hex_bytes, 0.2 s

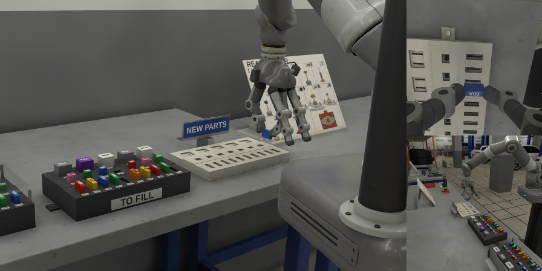R 179 362 1287, 0 100 0, 62 -1 -78, 21, tips 0 -24 174, 30 102 173, 0 21 177, -30 102 173. Camera 1317, 1 29 96, 100 -4 0

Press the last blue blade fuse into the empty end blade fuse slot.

667818746800800800F4B8008008008008008008008008008007D8816
